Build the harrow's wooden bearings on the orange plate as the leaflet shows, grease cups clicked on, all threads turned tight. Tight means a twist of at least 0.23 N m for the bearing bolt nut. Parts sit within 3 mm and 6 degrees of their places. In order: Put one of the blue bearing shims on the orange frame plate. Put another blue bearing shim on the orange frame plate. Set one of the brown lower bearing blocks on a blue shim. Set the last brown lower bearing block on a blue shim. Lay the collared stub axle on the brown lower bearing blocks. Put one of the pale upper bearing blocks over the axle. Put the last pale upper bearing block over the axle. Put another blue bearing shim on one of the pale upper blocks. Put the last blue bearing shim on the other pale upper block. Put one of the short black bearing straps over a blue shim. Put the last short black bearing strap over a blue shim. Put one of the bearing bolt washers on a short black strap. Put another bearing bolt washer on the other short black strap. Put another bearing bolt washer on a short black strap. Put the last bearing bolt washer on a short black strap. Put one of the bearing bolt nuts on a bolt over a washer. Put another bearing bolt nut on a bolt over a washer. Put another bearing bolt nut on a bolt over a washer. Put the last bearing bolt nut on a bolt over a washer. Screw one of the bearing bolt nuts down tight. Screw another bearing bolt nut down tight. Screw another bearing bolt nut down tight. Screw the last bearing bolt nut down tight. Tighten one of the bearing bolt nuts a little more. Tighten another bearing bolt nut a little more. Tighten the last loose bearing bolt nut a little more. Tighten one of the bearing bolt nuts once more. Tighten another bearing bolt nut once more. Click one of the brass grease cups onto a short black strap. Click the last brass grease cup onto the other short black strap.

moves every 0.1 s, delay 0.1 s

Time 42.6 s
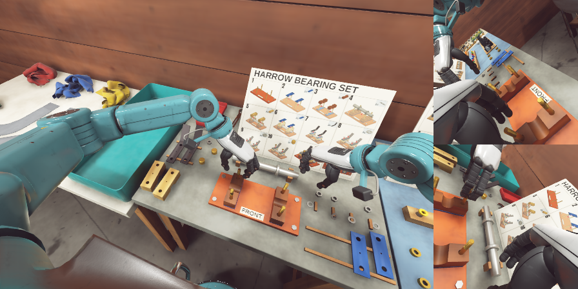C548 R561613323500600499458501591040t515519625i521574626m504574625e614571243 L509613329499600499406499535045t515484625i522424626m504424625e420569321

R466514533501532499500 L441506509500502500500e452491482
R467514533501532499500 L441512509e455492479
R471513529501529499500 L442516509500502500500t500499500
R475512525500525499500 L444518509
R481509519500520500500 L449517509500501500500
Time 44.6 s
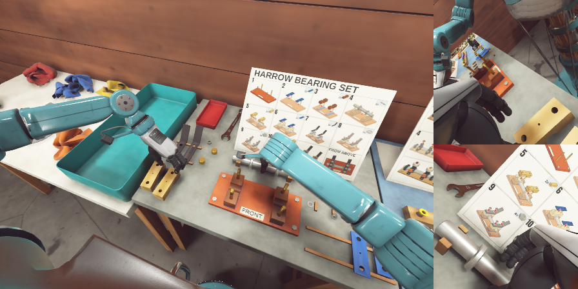C548 R537633346500600500535500594040t515519625i521574626m504574625e577584267 L458622337500600500408500539046t515483625i522422626m504423626e386559303

hold
hold
hold
Rt500506500i500494500m500495500
R500500500
Rt500506500i500494500m500495500
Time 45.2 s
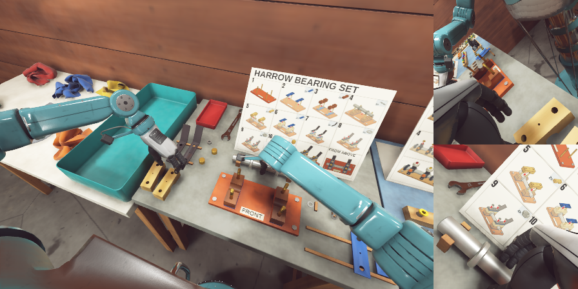C548 R537635346500600500535500594035t515522625i521572626m504572625e576585266 L458622337500600500408500539046t515483625i522422626m504423626e386559303

Rt500505500i500494500m500495500
Rt500505500i500494500m500495500
Rt500505500i500494500m500495500
Rt499505500i500499500m500495500
Rt500506498i500494498m500498499
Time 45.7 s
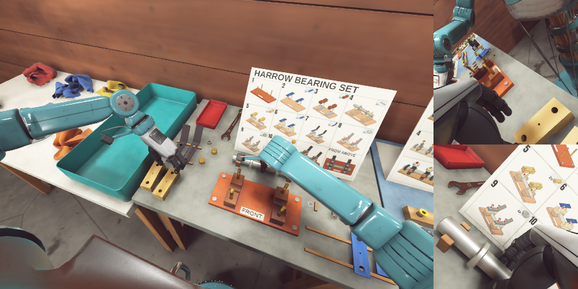C548 R538635346500600500535500594022t515528625i521565626m504565626e576585266 L458622337500600500408500539046t515483625i522422626m504423626e386559303

Rt501518494i500487496m500495498
Rt503528488i499479492m500491495
Rt503530488i499478492m500490496
Rt503530488m500489496
Ri499478491
Rm501490496
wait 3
R499498499
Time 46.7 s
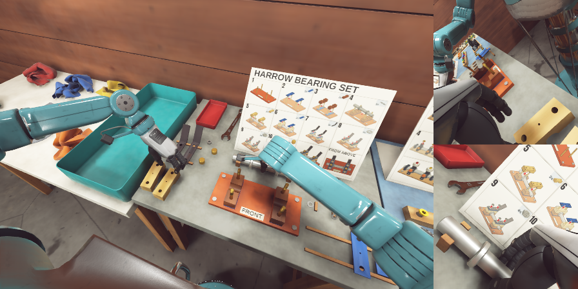C548 R538635346500600500535500594019t516530624i522564625m504564625e576585266 L458622337500600500408500539046t515483625i522422626m504423626e386559303

hold
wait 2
R499485500
R499471498
R495456491 L500499499
R492448480e511488503
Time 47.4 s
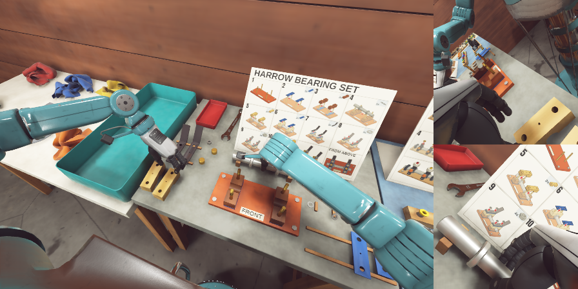C548 R537630345500600500535500594019t516530624i522564625m505565625e577584266 L458622336500600500408500539046t515483625i522422626m504423626e386559302

R489451471e511491502
R487459465e508495500
R485473458e504502496
R484484456e501507493
R486502461e499512490
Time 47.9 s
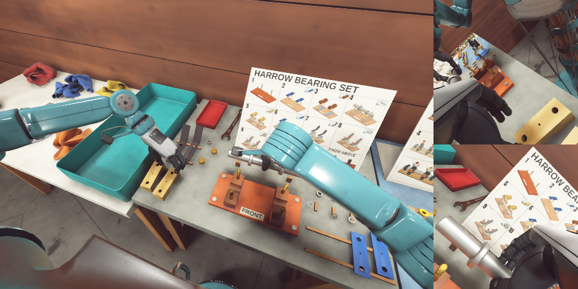C548 R532611332500600500535500594019t515530624i522563625m505565625e581582266 L458622336500600500408500539046t515483625i522422626m504423626e386559303

R489514470e499514489
R493518481t504530487i498479492e500512490
R496515490e500508493
R498507496e501503497
Re501500499
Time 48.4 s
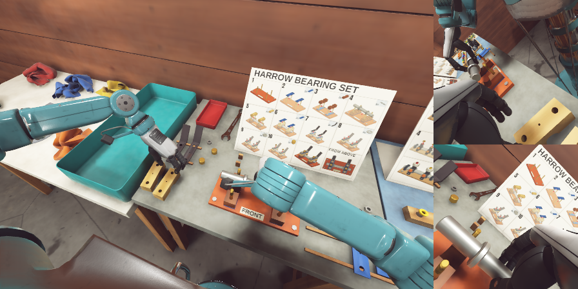C548 R526617316500600500535500594019t516530624i521564626m505565625e581588261 L458622336500600500408500539046t515483625i522422626m504423626e386559303

R499497500
hold
R500498500
R500502500
R500506499
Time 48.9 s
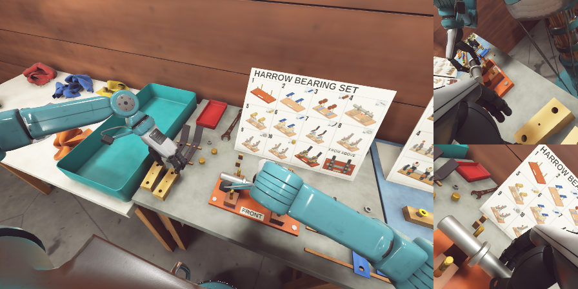C548 R526618315500600500535500594019t516531624i521564626m505565625e581589260 L458622337500600500408500539046t515483625i522422626m504423626e386559303

R500508499
R500508500
R500508500
R500508500
R500508499
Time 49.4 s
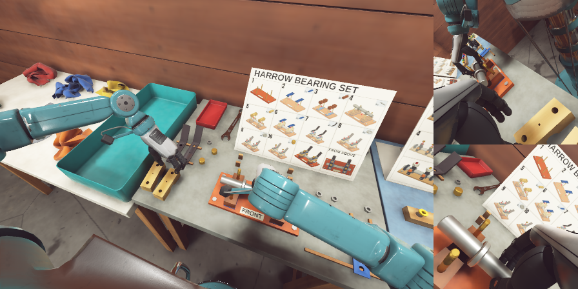C548 R526624315500600500535500594019t516531624i521564626m505565625e581591258 L458622337500600500408500539046t515483625i522422626m504423626e386559303

R499507499
R500503500
R500499500
hold
hold
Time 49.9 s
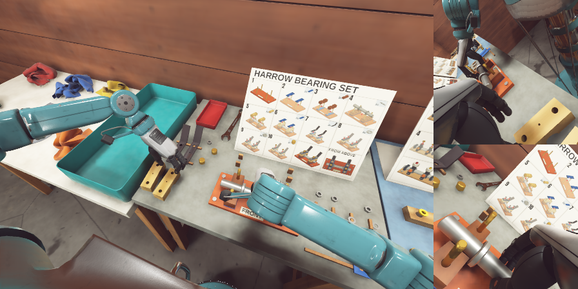C548 R526628315500600500535500594019t516531624i521564626m505565625e581592257 L458622337500600500408500539046t515483625i522422626m504423626e386559303

hold
R500496500500499500500
R500498500e502498503
R500499500e502498502
R500501500e501500500
R500501500e500500499
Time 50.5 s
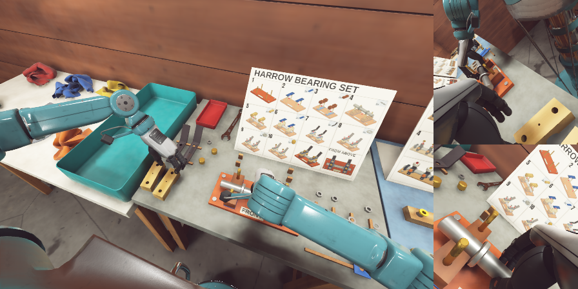C548 R526629315500600500534500594019t516531624i521564626m505565625e581592257 L458622336500600500408500539046t515483625i522422626m504423626e386559303

R500501499500500499500
R500497500500500500500
hold
R500497500
R500497499
hold
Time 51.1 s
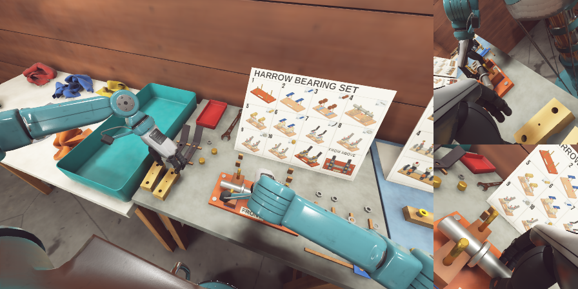C548 R526629315500600500534500594019t516531624i521564626m505565625e581592257 L458622337500600500408500539046t515483625i522422626m504423626e386559303

hold
R500500499500500499500t503521493i499484495m500492497 L500505500
R500499499t501506499i500495499m500498500 L499511500500499500500
R500498499t500499500i500501500m500501500 L499517500
R500496499t500499500i500501500m500501500 L499519499
R500483499t500499499i500502499m500502499 L500519499
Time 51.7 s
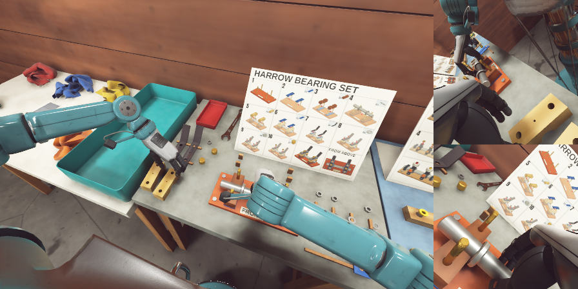C548 R526629315501600500534500594022t516529625i521566626m504566626e581592257 L458628337500600500408500539046t515483625i522422626m504423626e387561303

R500472500t500498499i500502499m500502499 L500516500
R500479500t500493500i500506500m500506500 L500513500
Rt499493500 L500509500
Rm500503500
Rm500501500 L500501500
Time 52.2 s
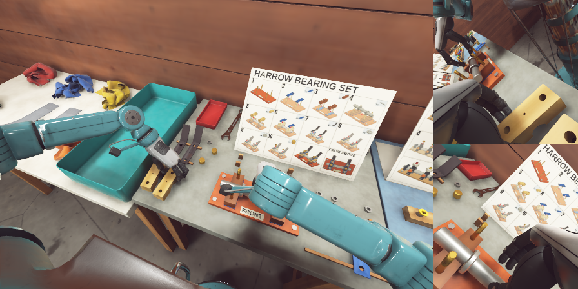C548 R526621315501600500534500594034t516523624i521572626m504572625e581590259 L458635337500600500408500539046t515483625i522422626m504423626e389564303

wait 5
R500500501
hold
hold
hold
Lt500495500i499507500m500505500
hold
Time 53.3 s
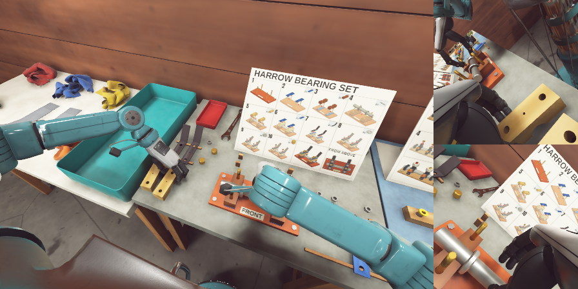C548 R526621316501600500534500594036t515522624i521572626m504572625e581590259 L458635337500600500408500539046t515483625i522422626m504423626e389564303

Lt500494500i500507500m500505500
Lt500495500i500508500m500505500
Lt500495500i500508500m500505500
Lt500500499i500502499m500505500
Lt500497499i500506498m500501499
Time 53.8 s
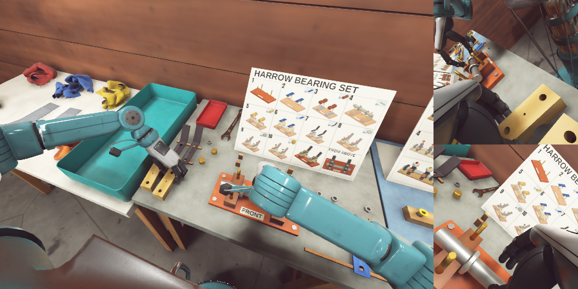C548 R526621316501600500534500594036t515522624i521572626m504572625e581590259 L458635337500600500408500539033t515479625i521431627m504430626e389564303

Lt501484497i499512497m500503499
Lt502472492i499519494m500507497
Lt504464488i499524492m500510497
Lm500510496
hold
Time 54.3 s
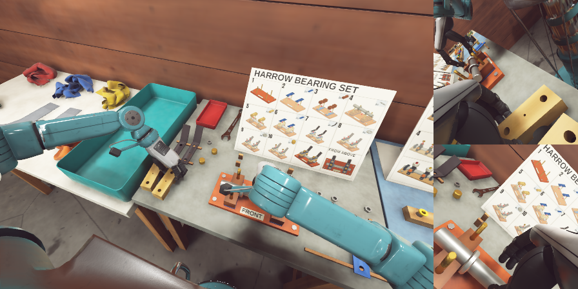C548 R526621316501600500534500594036t515522624i521572626m504572625e581590259 L458635337500600500408500539030t514477624i521433626m504431625e389564303

hold
Li498524491
hold
R506495497500496500500t500497500i500503499m500503500 L501492500
R515485491500489500500 L503477499
R527477484500482501500 L514467497
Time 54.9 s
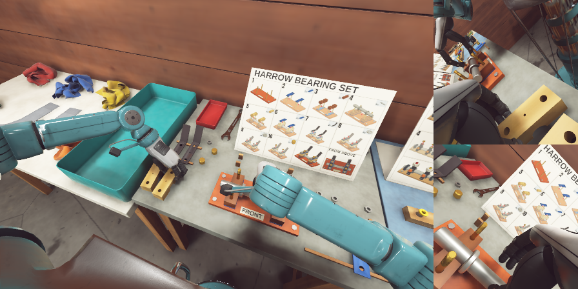C548 R527620315501600500532500595037t515521624i521573626m504573625e583589259 L458634337500600500408500539030t514477624i520433626m504432625e389564303

R537474479500475501500i500501500e557476473 L533466492500499500500
R543482476499470500500 L549469489
R545495474499468500500 L555472487500499500500
R544506473499468500500 L555474487500499500500e530504523
R544512473499468500500 L555475487
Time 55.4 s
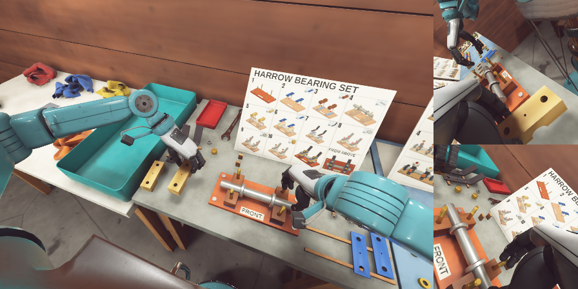C548 R543611306501600500493500600041t515519624i521575625m504575625e610578242 L473618333500600500407500538030t514477624i520433626m504432625e394563309

R544514473499468501500 L556477487500499500500
R545515474499469501500 L557480487500498500500
R546516475499470501500 L558486486
R545516476500470501500 L558494486500499499500
R542515477500471501500 L558500486500499499500
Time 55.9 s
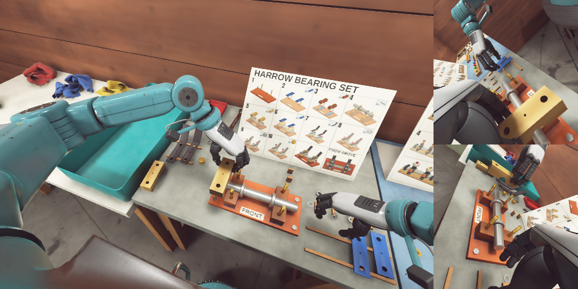C548 R569618290501600499435501576041t515519624i521575625m504575625e625561214 L507606326499600500406499535030t514477624i520433626m504432625e417566321

R538514478500474500500 L559502487e554503507
R531511482500478500500 L557503487500499500500e553500504
R522508487500483500500 L551503488
R514505491500489500500 L542504490500499499500
R506502496500495500500 L531504493500499499500
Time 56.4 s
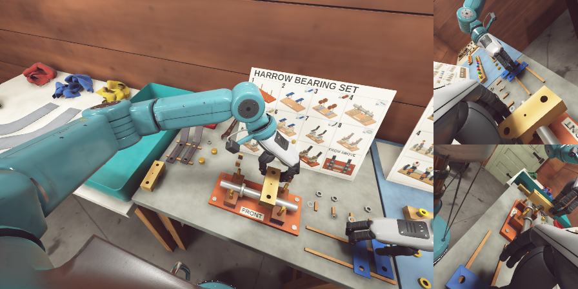C548 R587624280500600500409500541041t515519624i521575625m504575625e626556207 L537607319499600500406499534030t514477624i520433626m504432625e445567324

L519504496
L508502498
hold
hold
R500500500
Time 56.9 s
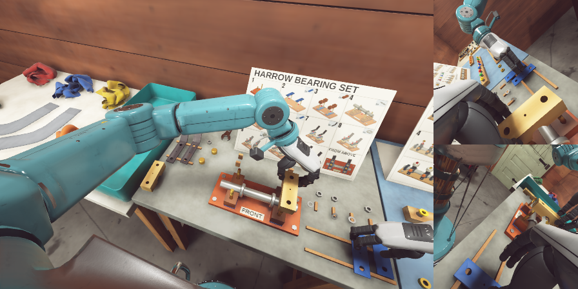C548 R589625279500600500407500537041t515519624i521575625m504575625e626556207 L546608316499600500406500533030t514477624i520433626m504432625e454568323

L500501501
L500503501498501501500
L500504501496502502500
L501505500
L500505500
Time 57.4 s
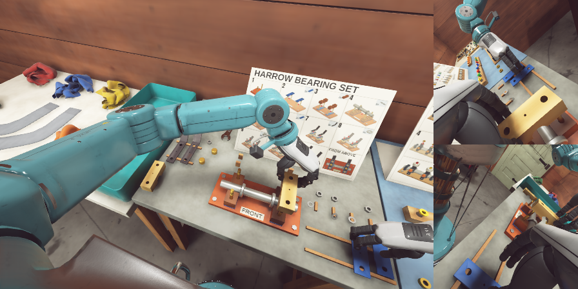C548 R589625279500600500407500537041t515519624i521575625m504575625e626556207 L546609317498600497406499535030t514477624i520433626m504432625e454568322

L500505500
L500505500
L500505500
L500504500
hold
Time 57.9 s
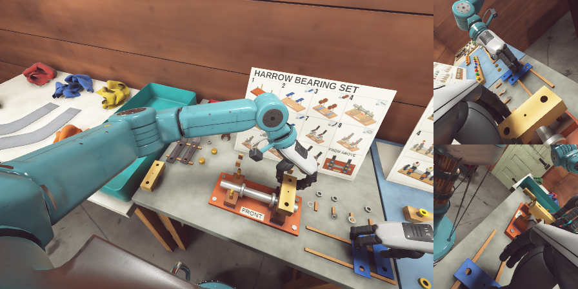C548 R589625279500600500407500537041t515519624i521575625m504575625e626556207 L546612317498600496406499535030t514477624i520433626m504432625e455570322

hold
L500500500
hold
L500501500
L500505500
L500510500
L500515500
L500517500
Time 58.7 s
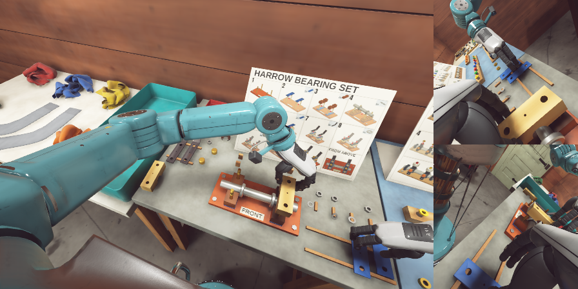C548 R589625279500600500407500537041t515519624i521575625m504575625e626556207 L546615317498600497406499535030t514477624i520433626m504432625e455571321

L500515500
L500513500
L500510500
L500506500
L500503500
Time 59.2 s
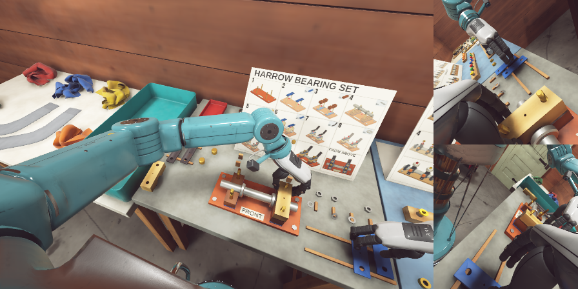C548 R589625279500600500407500537041t515519624i521575625m504575625e626556207 L546622317498600496406499535030t514477624i520433626m504432625e455574319

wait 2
L500500500t502477493i500516495m500506498
Lt500494499i500504499m500501500
L500499500t500501500i500499500m500499500
L500496500t500501500i500499500m500499500
L500484500t500501500i500498500m500498500
L496472500t500502500i500498500m500498500
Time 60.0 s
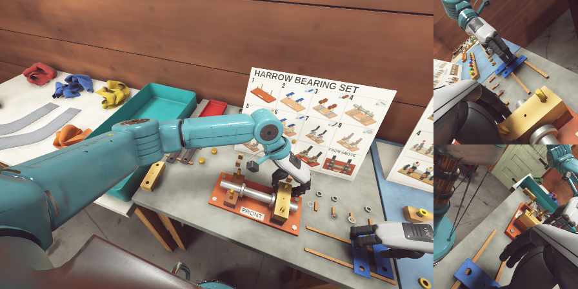C548 R589625279500600500407500537041t515519624i521575625m504575625e626556207 L546622317498600497406499535034t514480625i520431626m503431625e455574319

L479469502500499501500t500505500i500492500m500493500e480484511
L459475505501499502500i500492499m500493500
L445485507502499503500t501503499
L439494506501498503500i501498499m501498500
L436498506501498504500t501500500
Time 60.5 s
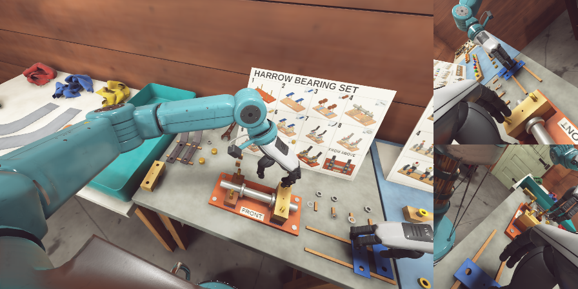C548 R589625279500600500407500537041t515519624i521575625m504575625e626556207 L531610318496600499406497533046t514484625i520423625m503423625e441568324

L435499507501498504500
L436501507501499504500
L436504507501499504500
L437509507501498503500e446487479
L437513506501498503500e448485475
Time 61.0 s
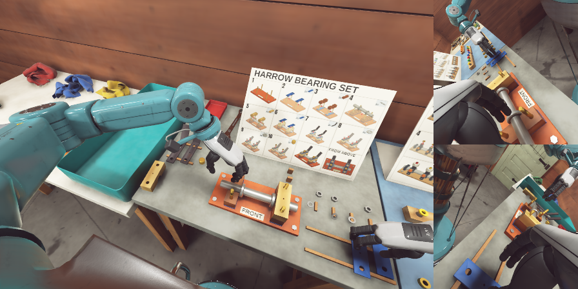C548 R589625279500600500407500537041t515519624i521575625m504575625e626556207 L497610322490600501405490530046t515484624i521422625m504423625e410565318

L438515506501499504500e453483473
L438515507501499504500
L438516507501498504500
L439515507501498504500
L445513506501499503500
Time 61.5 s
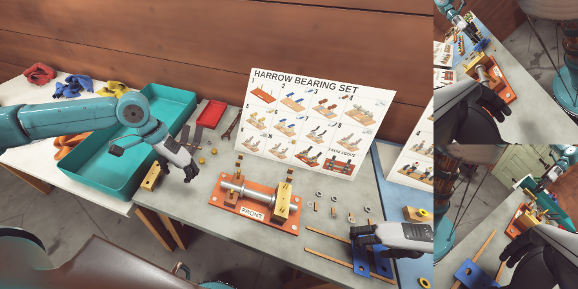C548 R589625279500600500407500537041t515519624i521575625m504575625e626556207 L464617325485599503405485527046t515484624i521422625m504423625e385556303

L453511505501499503500
L464509504501499502500
L475506503501499502500
L487503502
L496501501
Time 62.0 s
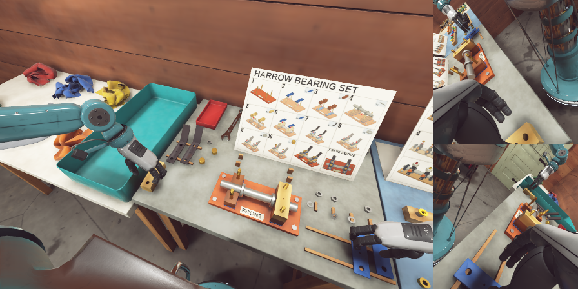C548 R589625279500600500407500537041t515519624i521575625m504575625e626556207 L442622328481598505405481524046t515484624i521422625m504423625e376548293

L500501500500500500500
hold
L500500500
L500500500
L500505500
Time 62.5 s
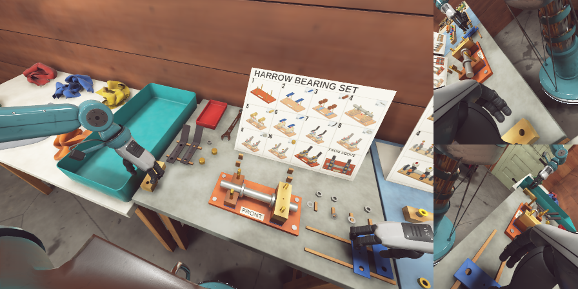C548 R589625279500600500407500537041t515519624i521575625m504575625e626556207 L440623328480598505405480524046t515484624i521422625m504423625e376547292

L500511500
L500517500500501500500
L500519500
L500518500
L500516500
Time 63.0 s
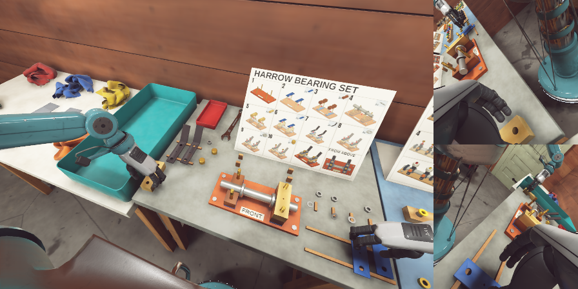C548 R589625279500600500407500537041t515519624i521575625m504575625e626556207 L440630328480598505405480525046t515484624i521422625m504423625e377550293

L500513500
L500509500
L500504500
L500501500
hold
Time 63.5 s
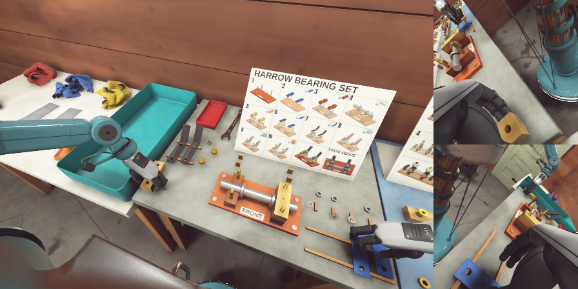C548 R589625279500600500407500537041t515519624i521575625m504575625e626556207 L440635328480598505405480525046t515484624i521422625m504423625e378553294

hold
Lt500495500i500504500m500505500
hold
Lt500495500i500504500
Lt500496500i500504500m500505500
Lt500496500i500504500
Lt500496500m500502500
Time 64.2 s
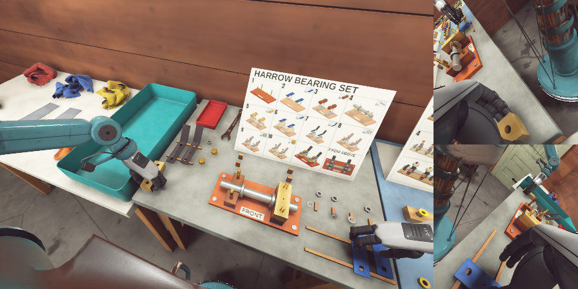C548 R589625279500600500407500537041t515519624i521575625m504575625e626556207 L440635328480598505405480525036t515479625i521427625m504428625e378553294

Lt500501500i500504501m500499500
Lt500493498i500503499m500503499
Lt501480495i499510498m500507498
Lt503468490i499517495m500511497
Lt503468489i499519494m500511496
Lt503469489i499520494m500512496
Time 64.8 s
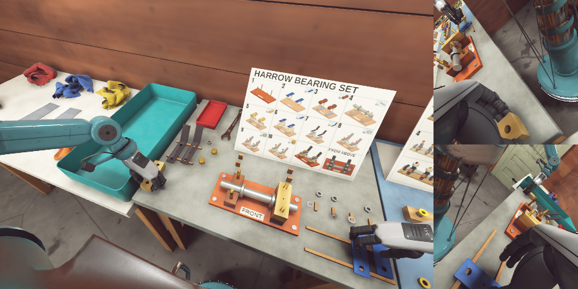C548 R589625279500600500407500537041t515519624i521575625m504575625e626556207 L440635328481598505405480525032t515477624i521430625m504429625e378552294

Lm500513496
hold
hold
L500487500
L503473499
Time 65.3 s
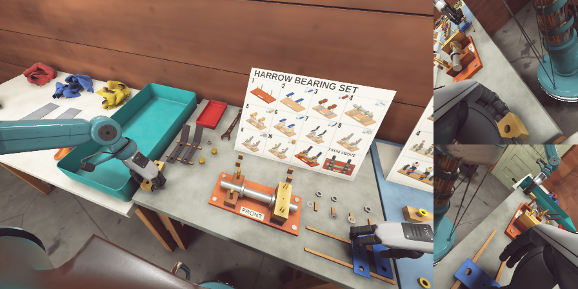C548 R589625279500600500407500537041t515519624i521575625m504575625e626556207 L440635328481598505405480525030t515475624i520430625m504430625e378552294

L517466496500501499500
L534467493
L545474490499502499500
L550480489499502499500e521514524
L552483488500502499500
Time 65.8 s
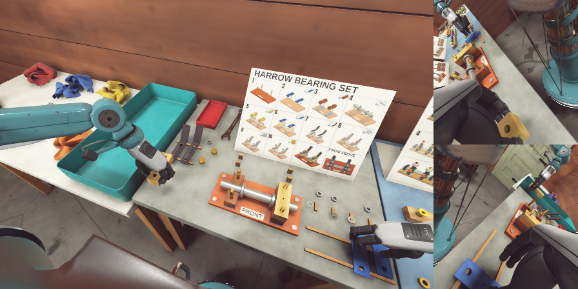C548 R589625279500600500407500537041t515519624i521575625m504575625e626556207 L452620325482598505406481527030t515475624i520430625m504430625e380552297

L552484488500503499500
L553486487500503499500
L553487488500502498500
L553488488500502498500
L553489488499503498500
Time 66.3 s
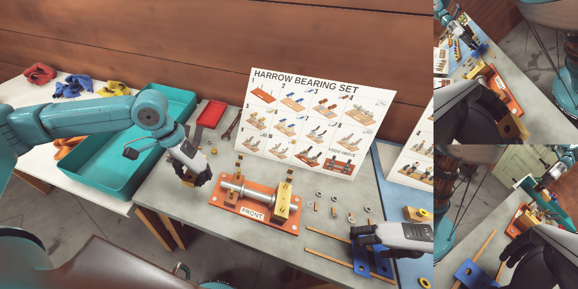C548 R589625279500600500407500537041t515519624i521575625m504575625e626556207 L480612319484598506407483531030t515475624i520430625m504430625e397561312

L549492488e546507521
L542496490500502499500
L531499493
L521502495500501499500t501470489i500521493
L511502497
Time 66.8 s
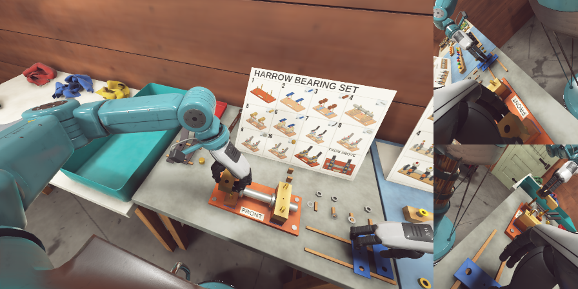C548 R589625279500600500407500537041t515519624i521575625m504575625e626556207 L504609314485599505407484535030t515475624i520430625m504430625e419565321

hold
hold
hold
L500500500501500499500
L500501499502499499500
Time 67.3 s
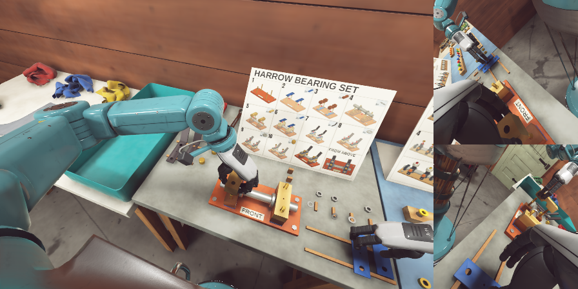C548 R589625279500600500407500537041t515519624i521575625m504575625e626556207 L507609313486599505408485535030t514475624i521430625m504429626e422566322

L499502499503498498500
L499503499504498498500
L499503499
L500504499t504470490m501513495
L500505500
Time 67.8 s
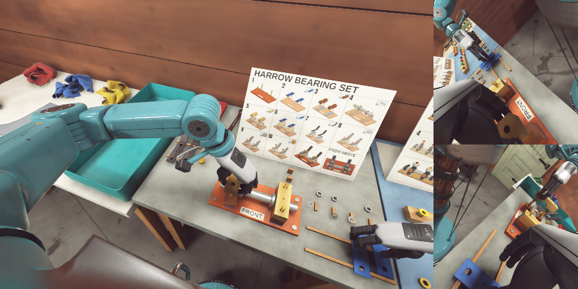C548 R589625279500600500407500537041t515519624i521575625m504575625e626556207 L507610313488599510406486532030t514475624i521430625m504429626e420567321

L500505500
L500505500
L500505500
L500504500
hold
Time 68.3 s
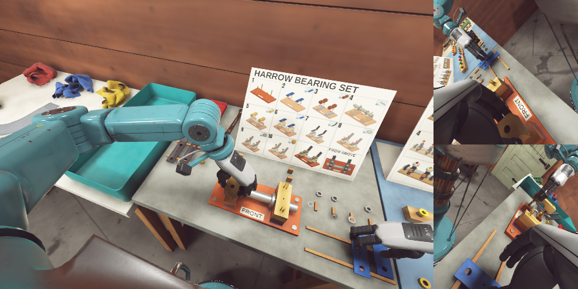C548 R589625279500600500407500537041t515519624i521575625m504575625e626556207 L507613313488599510406486532030t514476624i521430625m505430625e420568321

hold
hold
L500504500
L500509500
L500513500
L500516500
